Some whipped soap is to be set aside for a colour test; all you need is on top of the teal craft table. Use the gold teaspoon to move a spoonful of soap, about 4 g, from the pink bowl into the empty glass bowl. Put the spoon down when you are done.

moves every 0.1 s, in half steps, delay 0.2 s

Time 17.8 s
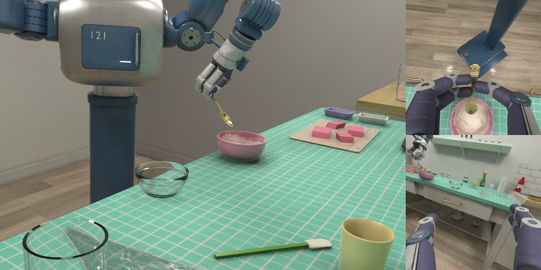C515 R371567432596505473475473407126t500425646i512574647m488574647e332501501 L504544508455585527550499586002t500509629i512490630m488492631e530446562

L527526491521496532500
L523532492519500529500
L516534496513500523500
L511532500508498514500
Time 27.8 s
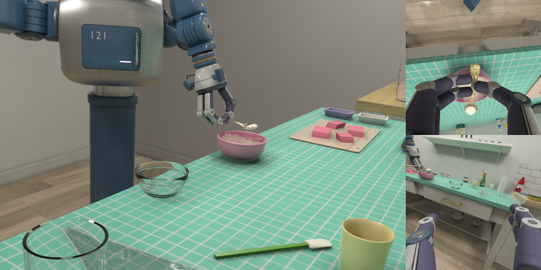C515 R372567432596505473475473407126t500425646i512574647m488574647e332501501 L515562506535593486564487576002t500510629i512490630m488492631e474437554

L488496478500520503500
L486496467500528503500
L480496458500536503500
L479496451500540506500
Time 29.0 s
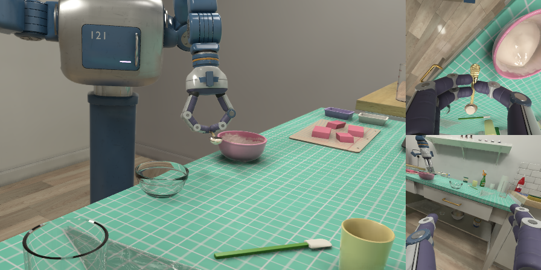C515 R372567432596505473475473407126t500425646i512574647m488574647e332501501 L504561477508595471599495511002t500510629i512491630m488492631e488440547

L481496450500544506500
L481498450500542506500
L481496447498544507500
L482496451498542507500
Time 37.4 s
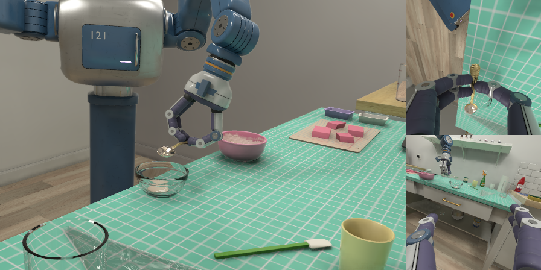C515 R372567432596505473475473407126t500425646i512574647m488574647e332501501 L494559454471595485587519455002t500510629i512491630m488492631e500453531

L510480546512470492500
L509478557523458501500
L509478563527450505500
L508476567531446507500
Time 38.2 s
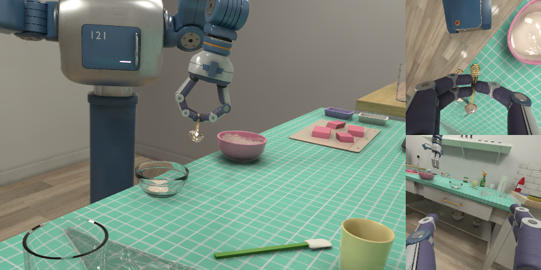C515 R372567432596505473475473407126t500425646i512574647m488574647e332501501 L499551476480598501597520516002t500510629i512491630m488492631e500443543

L510478567534446507500
L510478567534446507500
L510478567534446507500
L512478566531446507500
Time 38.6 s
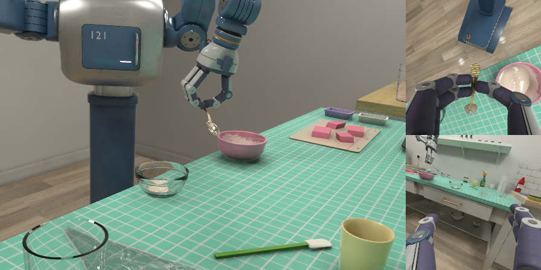C515 R372567432596505473475473407126t500425646i512574647m488574647e332501501 L501547490471594514580516557002t500510629i512491630m488492631e510441551

L513478567531446507500
L512486560528452507500
L510496548523462504500
L506502530515476502500
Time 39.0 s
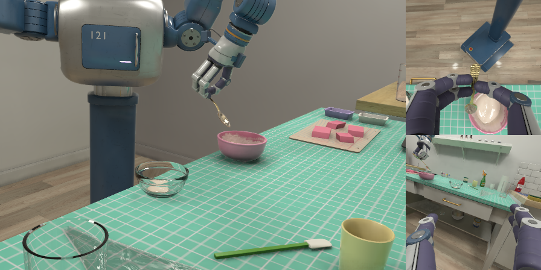C515 R372567432596505473475473407126t500425646i512574647m488574647e332501501 L503543503459589521552505585002t500510630i512491630m488492631e525442562

L502504517508488500500
L501504510
hold
hold
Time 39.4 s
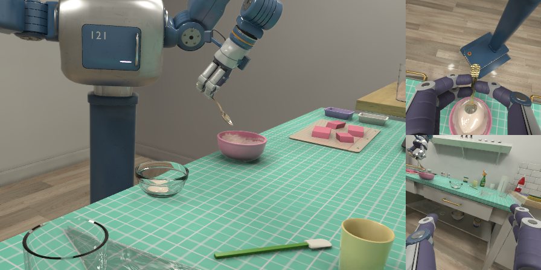C515 R372567432596505473475474407126t500425646i512574647m488574647e332501501 L503544507455587522542499591002t500510630i512491630m488492631e530445565

hold
hold
hold
L504496507
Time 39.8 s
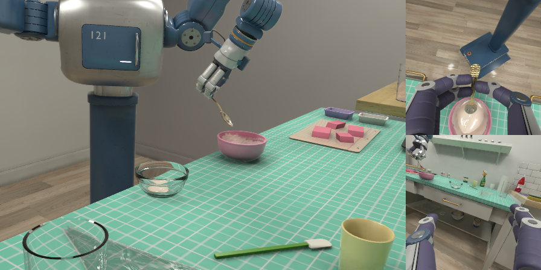C515 R372567432596505473475473407126t500425646i512574647m488574647e332501501 L503544507455587522542499591002t500510630i512491630m488492631e530445564

hold
hold
L503498506
hold
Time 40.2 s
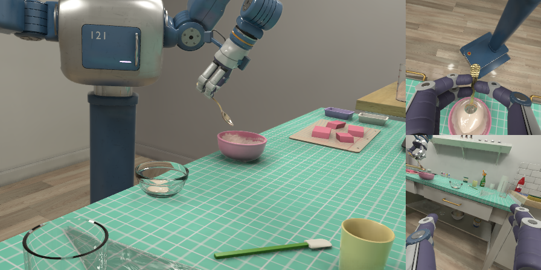C515 R372567432596505473475473407126t500425646i512574647m488574647e332501501 L503544507455587522542499591002t500510630i512491630m488492631e530445565

L504500504501500501500
L510504502511502509500
L517508498519502520500
L523518492523502531500
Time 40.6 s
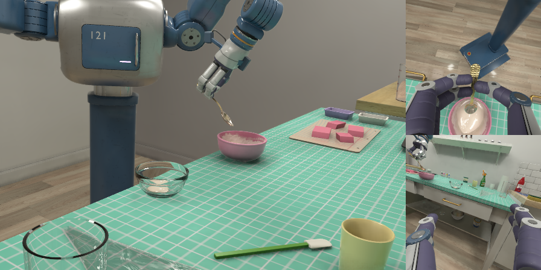C515 R372567432596505473475473407126t500425646i512574647m488574647e332501501 L504544507453585525543497590002t500510630i512491630m488492631e531446563

L524528491520500533500
L523534495517500530500
L518534499513500523500
L514532501508500514500
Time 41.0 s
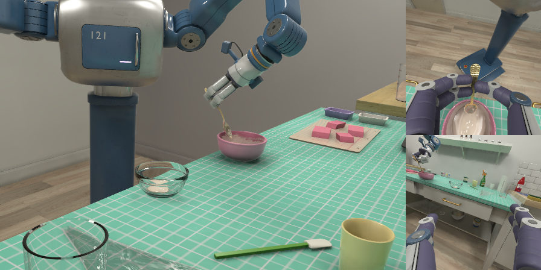C515 R372567432596506473475474407126t500425646i512574647m488574647e332501501 L508549504436568537545494589002t500510630i512491630m488492631e537458550

L507526502
L503518503496500493500
L500512506489498480500
L497512508483498467500
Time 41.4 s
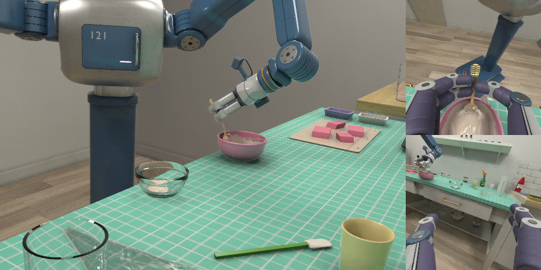C515 R372567432596506473475473407126t500425646i512574647m488574647e332501501 L510556504433563539546494589002t500510630i512491630m488492631e538463545

L498518510479500457500
L503522506476500454500
L508524503476500454500
L513524502479500460500
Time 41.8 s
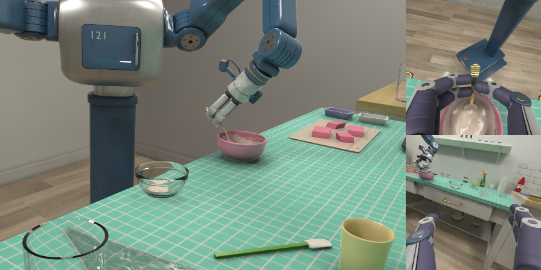C515 R372567432596505473475473407126t500425646i512574647m488574647e332501501 L510560504454584528544494590002t500510630i512491630m488492631e534455551

L516518499481500465500
L516510499484500471500
L513504499484500471500
L508502503481498465500
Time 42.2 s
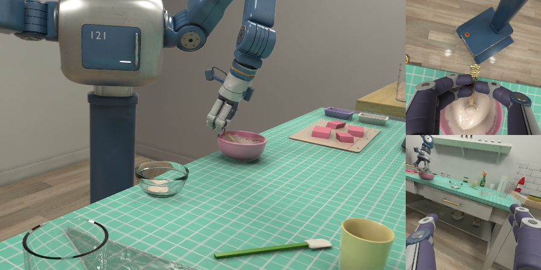C515 R372567432596505473475473407126t500425646i512574647m488574647e332501501 L513565502478596515543496590002t500510630i512491630m488492631e528449553

L504502507480498461500
L500500508479500460500
L498496507477500461500
L497494506480500464500
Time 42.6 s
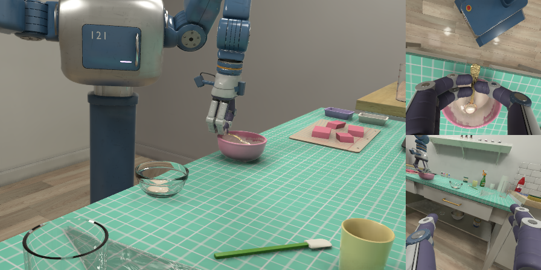C515 R372567432596505473475473407126t500425646i512574647m488574647e332501501 L514566502504600501542497591002t500510630i512491630m488492631e513441553

L496492507483500470500
L496486507487502477500
L493482507491502484500
L494484508495500491500
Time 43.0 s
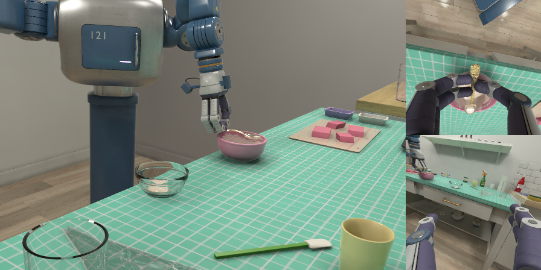C515 R372567432596505473475474407126t500425646i512574647m488574647e332501501 L513564502527596489542499591002t500510630i512491630m488492631e485437551

L494488505496500496500
L496492504499500499500
hold
L496496501i500503498m500503498
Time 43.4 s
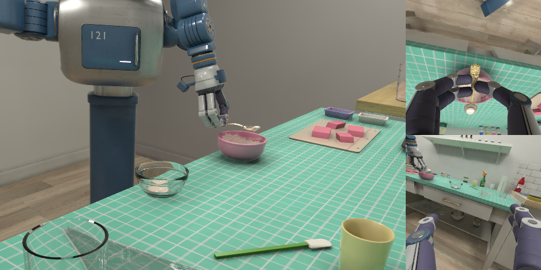C515 R372567432596505473475473407126t500425646i512574647m488574647e332501501 L513562503532594486542500591002t500510630i512491630m488492631e475437553

hold
hold
L496496504
hold
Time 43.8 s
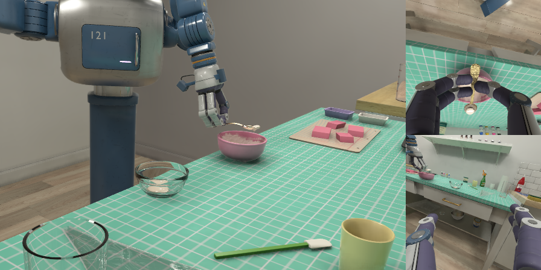C515 R372567432596505473475473407126t500425646i512574647m488574647e332501501 L513562502531594486542500591002t500510630i512491630m488492631e475437553

hold
hold
hold
L494498503
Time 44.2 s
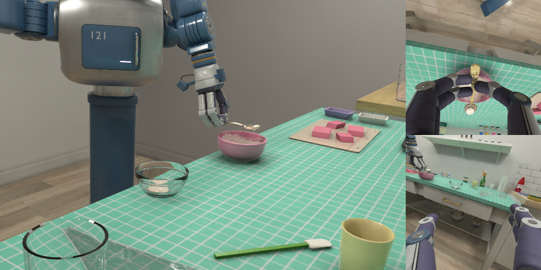C515 R372567432596505473475473407126t500425646i512574647m488574647e332501501 L513562503531594486541500591002t500510630i512491630m488492631e475437553

L493498501
hold
hold
hold
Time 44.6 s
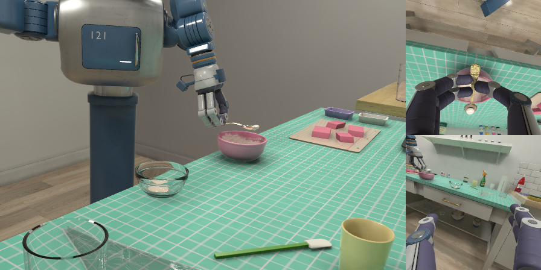C515 R372567432596505473475473407126t500425646i512574647m488574647e332501501 L513562502532594486542500591002t500510630i512491630m488492631e474437553

hold
hold
L494496503
L494496503500502500500
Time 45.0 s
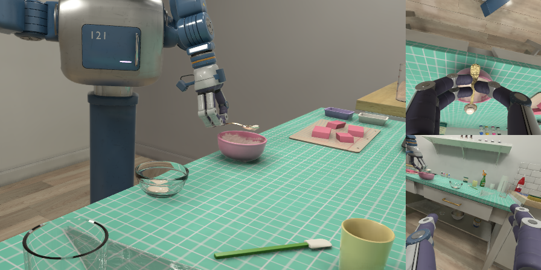C515 R372567432596505473475473407126t500425646i512574647m488574647e332501501 L513562502531594486542500591002t500510630i512491630m488492631e474437553

L493496498500504500500
L492498494500510500500
L491498487500518500500
L488496478500526500500
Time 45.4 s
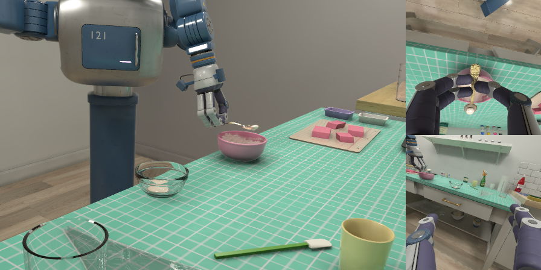C515 R372567432596505473475473407126t500425646i512574647m488574647e332501501 L512562501531594485545499589002t500510630i512491630m488492631e474437553

L484496468500534500500
L482496463500540500500
L480496461499546501500
L482496460499546501500
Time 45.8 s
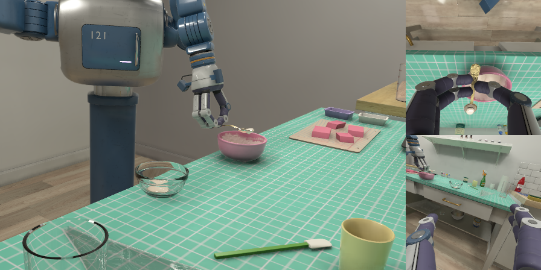C515 R372567432596505473475473407126t500425646i512574647m488574647e332501501 L510562494527594479564499577002t500510630i512491630m488492631e475438552

L483496458500546500500
L482496457500546500500
L480496458500548500500
L480496458500548500500
